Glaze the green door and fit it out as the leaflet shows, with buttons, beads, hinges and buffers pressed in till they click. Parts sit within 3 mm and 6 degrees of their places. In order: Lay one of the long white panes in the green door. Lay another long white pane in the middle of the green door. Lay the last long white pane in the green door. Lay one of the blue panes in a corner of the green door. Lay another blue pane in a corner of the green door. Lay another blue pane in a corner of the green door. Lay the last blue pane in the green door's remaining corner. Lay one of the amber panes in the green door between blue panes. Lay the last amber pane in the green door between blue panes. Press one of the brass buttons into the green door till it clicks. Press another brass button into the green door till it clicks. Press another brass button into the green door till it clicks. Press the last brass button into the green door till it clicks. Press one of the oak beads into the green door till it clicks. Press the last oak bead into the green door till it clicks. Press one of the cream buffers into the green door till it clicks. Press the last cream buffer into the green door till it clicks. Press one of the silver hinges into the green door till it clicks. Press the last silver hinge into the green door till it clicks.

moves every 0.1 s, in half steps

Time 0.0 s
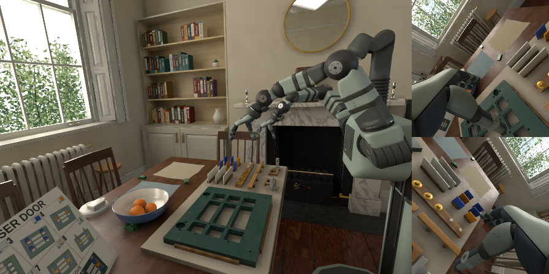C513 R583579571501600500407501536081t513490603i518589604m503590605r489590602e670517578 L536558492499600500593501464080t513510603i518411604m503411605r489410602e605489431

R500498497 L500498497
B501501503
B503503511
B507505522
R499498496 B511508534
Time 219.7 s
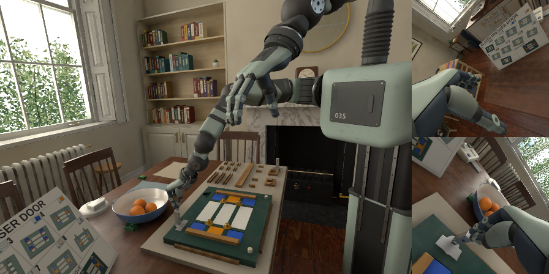C513 R466605434501600501409501541000t513536604i520542605m505542605r492533555e523509456 L520513352500600500589500545080t513510603i518411604m503411605r489410602e612444362

Rt501506498i499497499m499497499
R502498499t500503499i500498499m500498499r500500498
R502502499500502500500r500500498
R502506499r500501498
R503512500499502498500i499498499
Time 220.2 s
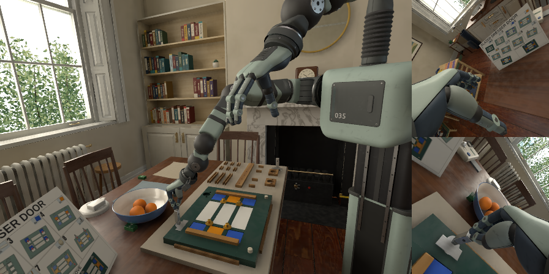C513 R466605434501600501409501542000t513536604i520542605m506542605r492534551e524510456 L520513352500600500589500545080t513510603i518411604m503411605r489410602e612444362

R503518500
R504520499
R507524500t501507498i499496499m499498499
R507530500t501508498i499495499
R508536501
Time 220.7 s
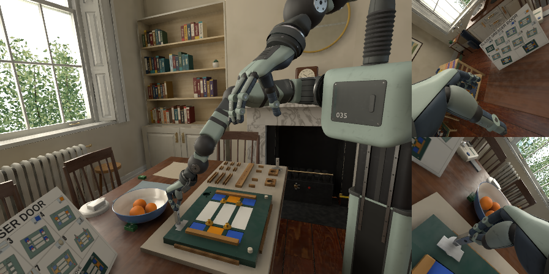C513 R465607433500600500410500543000t512535604i520540605m505541604r492534550e524512455 L521513352499600500589501545080t513510603i518411604m503411605r489410602e611444362

R510536500m500497499
Rt501510497
Rt502511496i499497499
Rt502512495i498496498m500497499r500501499
R509530499t502514495
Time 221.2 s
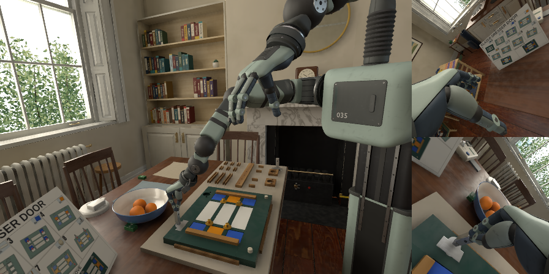C513 R465607434500600500410500543000t512534605i520539604m505540604r492535550e524513454 L521513352499600500589501545080t513510603i518411604m503411605r489410602e611444362

R507516500
R508500501t503516494i498494498m499496498r499501498
R507492503
R505486504r500500498
R514470512503506500500t502507497i500499499m500501499r500499501
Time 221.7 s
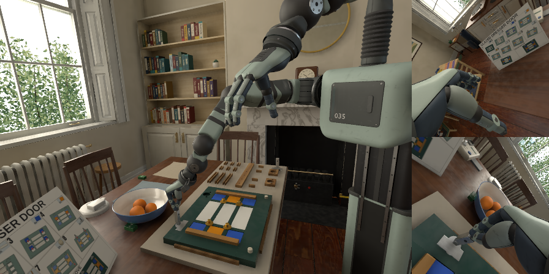C513 R465606434502600500409502542000t512537604i519540605m504540604r491536548e524510456 L520513352500600500589500545080t513510603i518411604m503411605r489410602e612444362

R528458525504512499500t501493500i502512502m501511501r500498505
R548466547505520496500t501484501i501515501m501517501r500498506
R569484569507524493500t500483501i500513500m501516501r500499506e494482543
R580496580507526493500i499510499
R581498582507526493500
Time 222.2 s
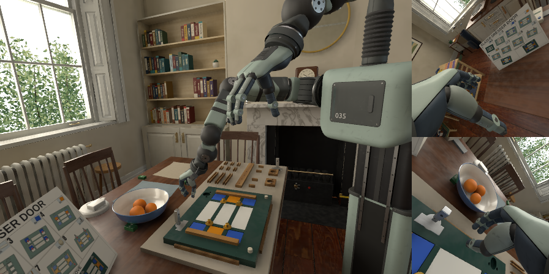C513 R479600447506600504418503558022t513522605i520555605m505558605r491534555e523503465 L520513352500600500589500545080t513510603i518411604m503411605r489410602e612444362

R580496580507526493500e501480532
R581496582507526493500e504466519
R583496581508524494500e505466514
R583496581508524494500e505472521
R581496582507526493500e505480521
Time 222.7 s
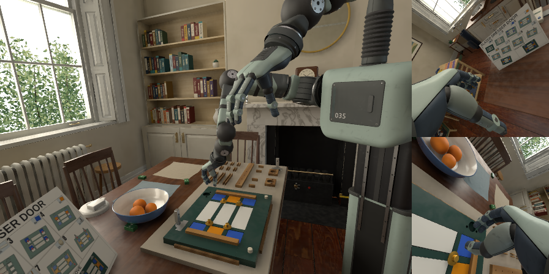C513 R501599469513599508434503575027t513520605i520559605m505559605r491534555e524496473 L520513352500600500589500545080t513510603i518411604m503411605r489410602e612444362

R580496583507526493500e505482528
R578498582507526493500e505492534
R581500582506526491500e506492535
R581498582506526491500e507490534
R581498582506526491500
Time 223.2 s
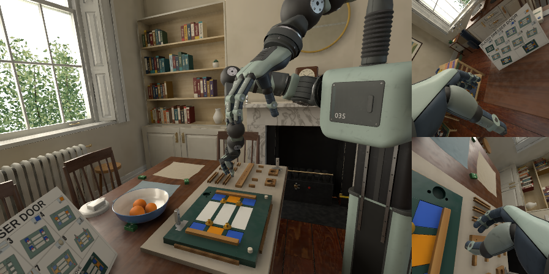C513 R522599490523597509454502589027t513520605i520559605m505559605r491534555e526492483 L520513352500600500589500545080t513510603i518411604m503411605r489410602e612444362

R581500582506524491500
R581502582504524492500
R581502582504526492500
R580502583504526492500
R581502585503524490500e538510584
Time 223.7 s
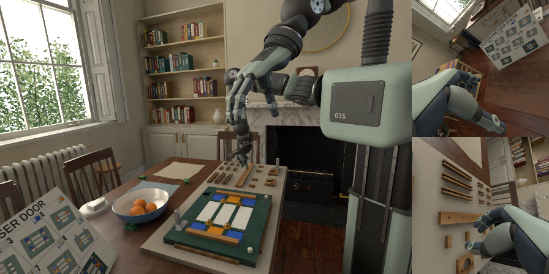C513 R542599510531595507474502596027t512520605i520559605m505559605r491534555e531493500 L520513352500600500589500545080t513510603i518411604m503411605r489410602e612444362

R580502583503524490500e545508586
R581504582501526492500
R582504584501526492500
R582504584503524490500
R582504584503524490500
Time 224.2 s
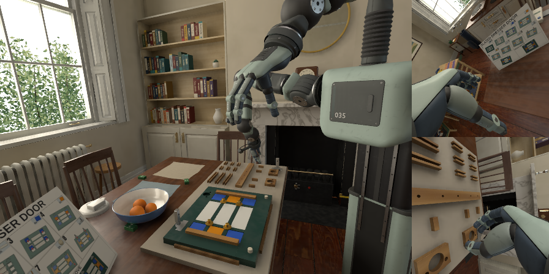C513 R563601531540592499497502600027t512520605i520559605m505559605r491534555e544493519 L520513352500600500589500545080t513510603i518411604m503411605r489410602e611444362

R582504584501526492500
R582504586501526492500
R582504586501524492500
R584504585500524490500
R582508584502526489500
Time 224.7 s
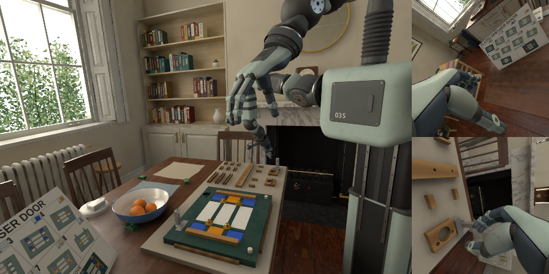C513 R587603555547588489522501598027t512520605i520559605m505559605r491534555e549494524 L520513352500600500589500545080t513510603i518411604m503411605r489410602e611444362

R575512577500526490500
R560516560500522493500
R542518541501518494500
R521512519500510497500
R508504504
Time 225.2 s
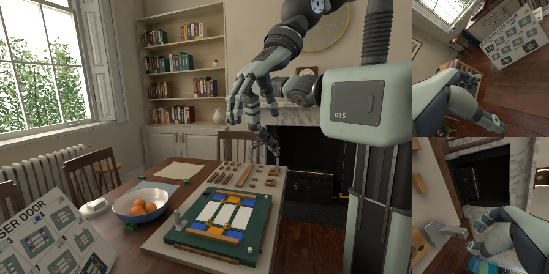C513 R600607568549585480539499592027t512520605i520559605m505559605r491534555e554502530 L520513352500600499589501545080t513510603i518411604m503411605r489410602e611444362

hold
hold
hold
hold
R502500499
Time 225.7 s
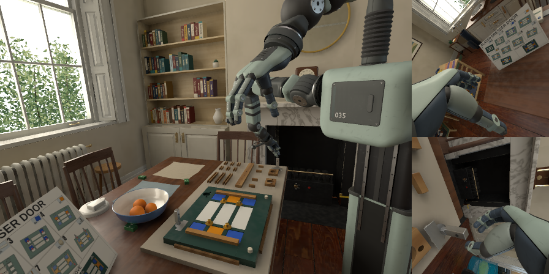C513 R601607568549585480539499592027t512520605i520559605m505559605r491534555e554502530 L520513352500600500589500545080t513510603i518411604m503411605r489410602e611444362

R502500499
R502500499
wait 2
R503512500499500498500
R502526499
R502532499
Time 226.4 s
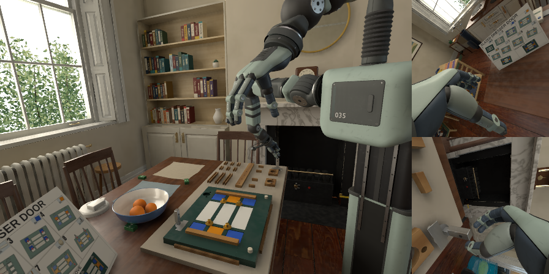C513 R600610568550584479539499592027t512520605i520559605m505559605r491534555e555505531 L520513352500600500589500545080t513510603i518411604m503411605r489410602e611444362

R503528500497500500500t500503500i500499500m500498500
R504518499t500506500i500495500m500495500
R503510498t500506500m500495500
Rt500505500i500495500m500495500
Rt500505500i500495500m500495500
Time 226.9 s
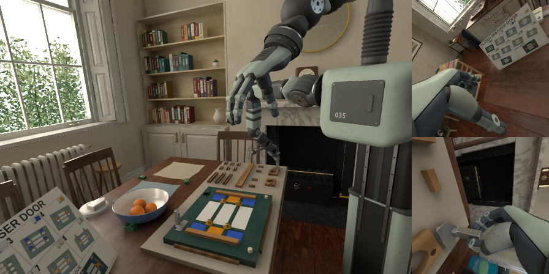C513 R601614568550584478539500592017t513525605i520554605m505555605r491534555e558509533 L520513352500600500589501545080t513510603i518411604m503411605r489410602e611444362

Rt500505500i500495500m500495500
Rt500505500i500495500m500495500
Rt500504499i500498499m500498499
R502500499t501511496i499496498m500496497r500500499
Rt502518493i499493497m500493496r500500497
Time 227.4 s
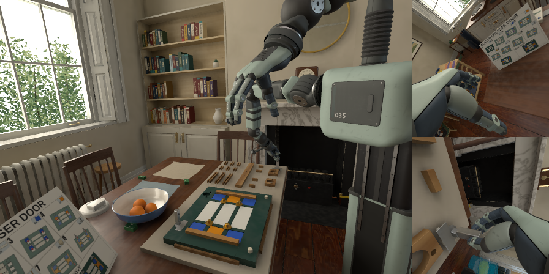C513 R601614568550584478539500592011t512527605i520550605m505551606r491534555e558509533 L520513352500600500589500545080t513510603i518411604m503411605r489410602e611444362

Rt502520492i499492497m499492496
Ri499491497m499491496
Rt502518493i498491497r500500498
R502494499r500500498
R496476495500496500500r500500498
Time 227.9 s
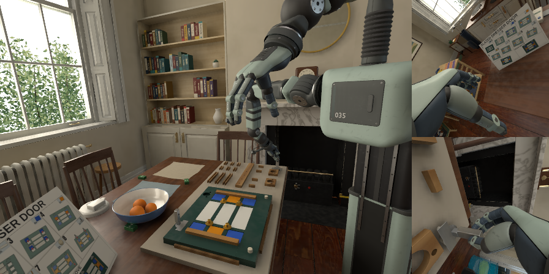C513 R600614568550584478539500592009t513529604i520551605m505551605r491534551e558509533 L520513352500600500589500545080t513510603i518411604m503411605r489410602e611444362

R485458486500488500500
R458454466500478500500r500501498
R430462444500470500500e475456476
R415476433500466500500e480472480
R414484431500464500500r500501498e488486487
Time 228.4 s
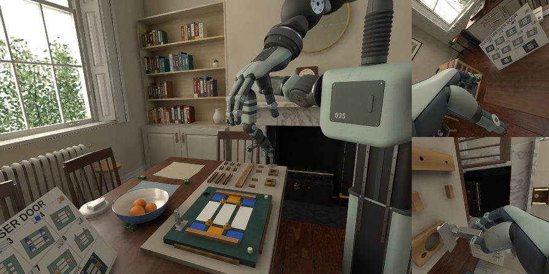C513 R589606560553584488522500598009t513529604i520551605m505551605r491535549e551498527 L520513352500600500589500545080t513510603i518411604m503411605r489410602e611444362

R415488433500464500500e486498488
R411490431501464502500e491512494
R412488433501464502500e478514484
R411488431500464500500e454508457
R413490430500464500500e435500431
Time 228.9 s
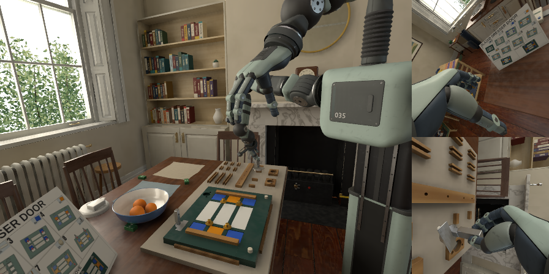C513 R563602542554584508485500599009t513529604i520551605m505551605r491536547e544499522 L520513352500600499589501545080t513510603i518411604m503411605r489410602e611444362

R412494425500464500500e430496413
R412496425498464501500e436492403
R413496427497466500500e447492403
R413496430498466501500e461494415
R414494431498464501500e472498427
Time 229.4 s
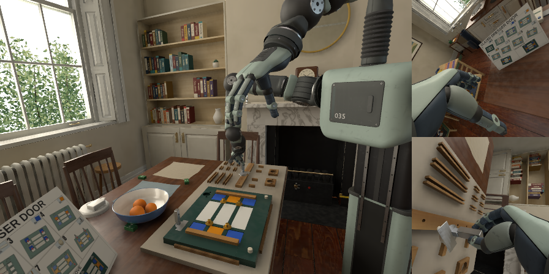C513 R538602524549584525455500589009t513529604i520551605m505551605r491536547e529498498 L520513352500600500589500545080t513510603i518411604m503411605r489410602e612444362

R414496431498464501500e477500430
R414498431500464500500e480502431
R411498431500464500500
R412498433500464500500
R414498431498464501500
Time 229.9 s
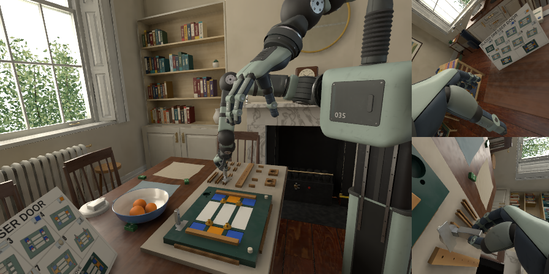C513 R514602507538584539428501569009t513529604i520551605m505551605r491536547e524498480 L520513352500600500589500545080t513510603i518411604m503411605r489410602e611444362

R416500435498464501500
R417504436498464501500
R424510439501464502500
R442518453501470502500
R466524470500480500500
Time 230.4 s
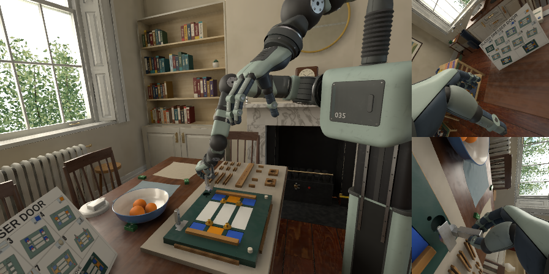C513 R492604492524584549410501543009t513529604i520551605m505551605r491536547e523501467 L520513352500600500589500545080t513510603i518411604m503411605r489410602e612444362

R485514486498490501500
R496504495
Rt501517494
hold
hold
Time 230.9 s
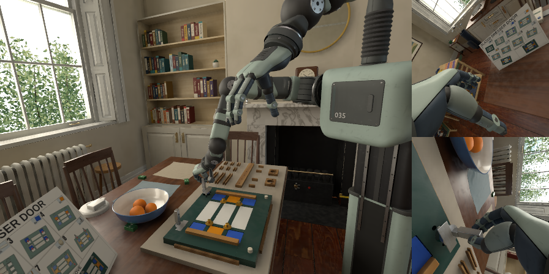C513 R490607491522584549408501539009t513529604i519551605m505551605r491536547e523503466 L520513352500600499589501545080t513510603i518411604m503411605r489410602e612444362

hold
R503496500
R504494499
hold
hold
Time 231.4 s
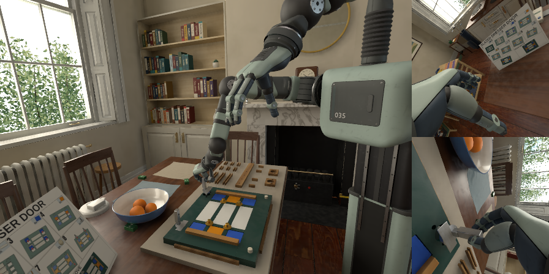C513 R490606491522584549408501540009t513529604i519551605m505550605r491536547e523502466 L520513352500600500589500545080t513510603i518411604m503411605r489410602e612444362

hold
R501502502500498500500
R501506502497496500500
R502506503496496501500
R504506502496496501500
R503506500
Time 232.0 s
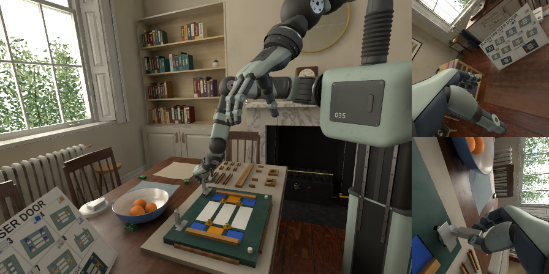C513 R490608491521585548407502537009t513529604i519551605m505550605r491536547e523503468 L520513352500600500589500545080t513510603i518411604m503411605r489410602e612444362

R503506500
R502506499
R503506498
R503506498
R503504500
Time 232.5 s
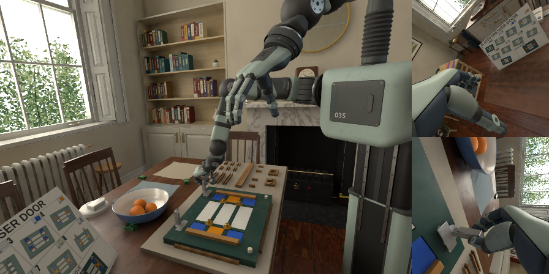C513 R490611491520586548407502537009t513529604i519551605m505550605r491536547e522505467 L520513352500600500589500545080t513510603i518411604m503411605r489410602e612444362

R503502500
hold
hold
hold
Rt500509497i499495498m500496498
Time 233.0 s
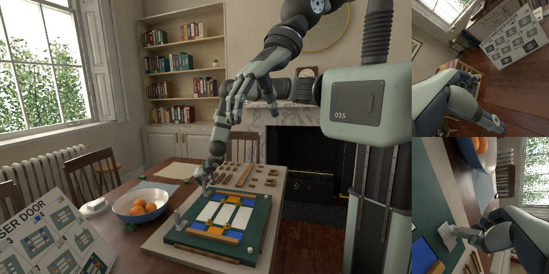C513 R490611491520586547407502537009t513529604i519551605m505550605r491536547e522505467 L520513352500600500589500545080t513510603i518411604m503411605r489410602e612444362

Rt500501500i500499500m500499500
R502494499497500500500t500499500i500501500m500501500
R503490500494500502500i500501500
R504482502487500507500t500500499i500501500m500501500e502476533
R504474502480500510500t500499500i500501500m500501500e505464555
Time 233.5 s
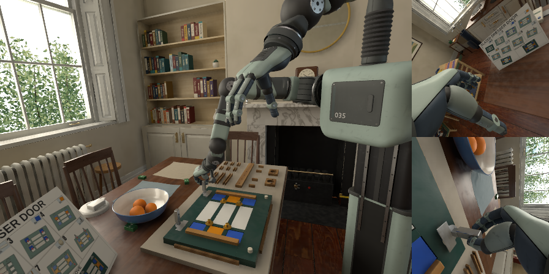C513 R490610491519588544407502536013t513527605i520552605m505552605r491536547e523502471 L520513352500600500589500545080t513510603i518411604m503411605r489410602e612444362

R504470502475500510500t500495500i500505500m500505500e510458565
R505472504473500510500t500499500i500498500m500498500r500498508e514458564
R505478504473500510500t500501500i500495500m500495500e516468563
R504486502474500511500t500502500i500495500m500495500e518480566
R502492503474500511500t500501500i500494500m500495500e520488565
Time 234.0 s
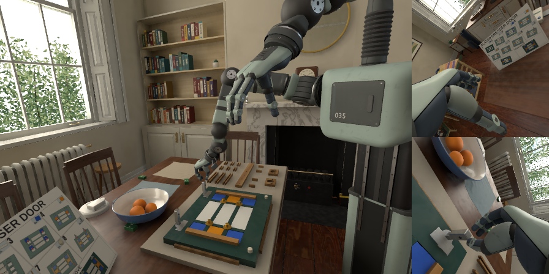C513 R490605491511597524407502536013t513525605i520551606m505550605r491534554e527493488 L520513352500600500589501545080t513510603i518411604m503411605r489410602e612444362

R502496503475500510500i500494500m500495500e520494559
R505496504475500510500i500494500m500495500
R505498504477500509500i500494500m500495500
R504498502485500506500t500505499i500497499m500498499
Rt501512497i499495498m500496498r500500498
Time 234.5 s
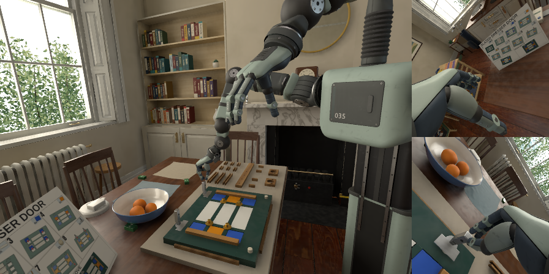C513 R490604491502600501407501536004t513526605i520542606m505543605r491534555e532492502 L520513352500600499589501545080t513510603i518411604m503411605r489410602e612444362

Rt500503500i500499500m500498500r500500501
Rt500503501r500500501
Rt500502501
R503504498t500505500
R503510498499500498500
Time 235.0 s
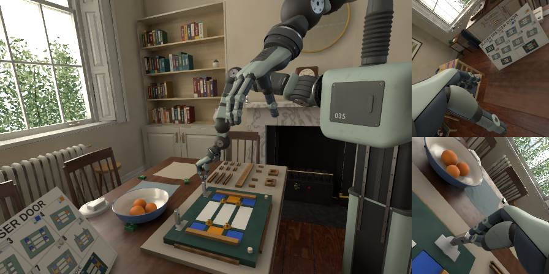C513 R490605491502600501407501536000t512532605i520541605m505542605r491534556e532492502 L520513352500600500589500545080t513510603i518411604m503411605r489410602e612444362

R503514498t501507498i499497499m500497498r500500499
R504516499i499498499r500500497
R506516498t500504498i500498499m500498499
R509520499t501506498i499496498m500497499
R509524499t501509497i499495498m500496499r500501498
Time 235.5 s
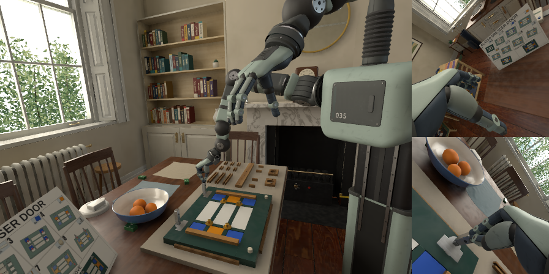C513 R490607491501600501407500536000t512533605i519539604m505540604r491534553e531494501 L521513352499600500589501545080t513510603i518411604m503411605r489410602e611444362

R510528500t501510496r500500498
Rt502512496i499496498r500500498
Rt502513496i499495498m499496499r500500498
Rt502514495r500501498
hold
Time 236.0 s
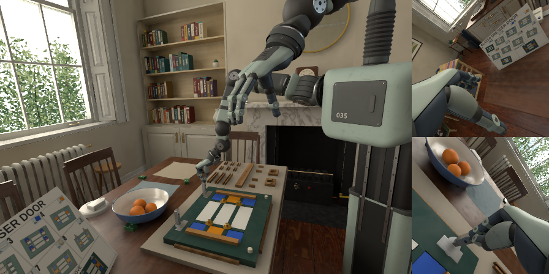C513 R490607491501600501407500536000t511533604i520536603m505539604r491534550e531495501 L521513352499600500589501545080t513510603i518411604m503411605r489410602e611445362

R510524500t503515494i498496498m500495498r500501498
R508512501
R507498503
R506492501r500501499
R504484499t502514495r500501499
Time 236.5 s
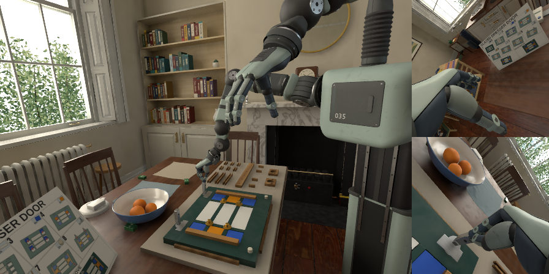C513 R490607491502600500407502536000t512534604i520536603m506539604r491535548e531494501 L520513352500600500589500545080t513510603i518411604m503411605r489410602e611445362

R507468500t501507497i500502500m499501499r500500501
R511452502t501506499i500503501m499502500r500498505
R523434505t500498500i500510502m499507501r500499506
R534422510t501494500i501511501m500510501
R544418513t501491500i501514501m500512501r500499504e550440535
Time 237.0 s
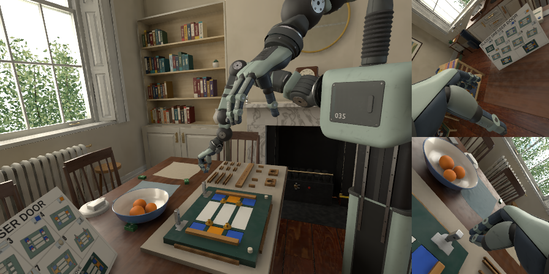C513 R494593492502600500407502536000t512532604i520543606m505545605r491535553e538483507 L520513352500600500589500545080t513510603i518411604m503411605r489410602e612444362

R547424513t500489500i500514500m500513500
R541440510501502502500t500488500i500515500m500512500
R529456506t500488500i500513500m500512500
R515476504t500488500i500513499m500512500
Rt500488500i500512500m500511500
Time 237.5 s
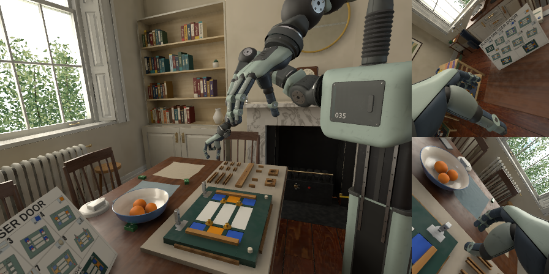C513 R502580494501600500407501537036t513515604i520564605m505564605r491533555e548471511 L520513352500600500589500545080t513510603i518411604m503411605r489410602e611444362

Rt500490500i500510500m500509500
hold
hold
hold
hold
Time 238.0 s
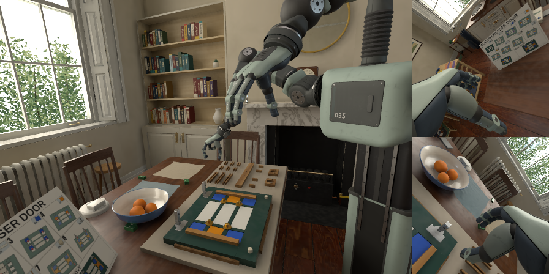C513 R502580494502600500407501537055t512506604i520573605m506573605r491533555e548471511 L520513352500600500589500545080t513510603i518411604m503411605r489410602e612444362

hold
hold
hold
hold
hold
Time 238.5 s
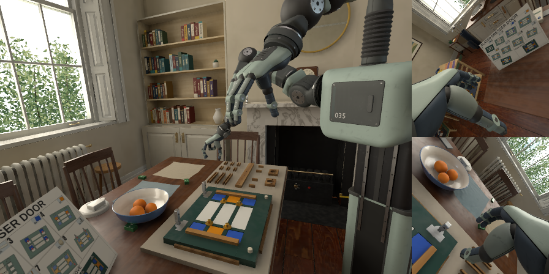C513 R502580494502600500407501537055t512506604i520573605m506573605r491533555e548471511 L520513352500600500589500545080t513510603i518411604m503411605r489410602e611444362

hold
hold
hold
hold
hold
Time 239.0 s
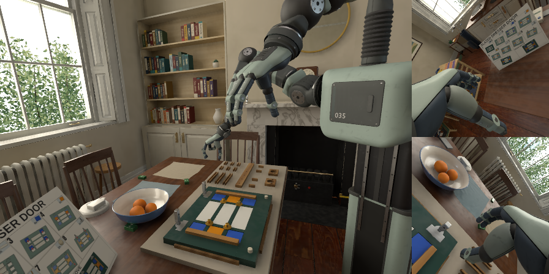C513 R502580494502600500407501537055t512506604i520573605m506573605r491533555e548471511 L520513352500600500589500545080t513510603i518411604m503411605r489410602e611444362

done
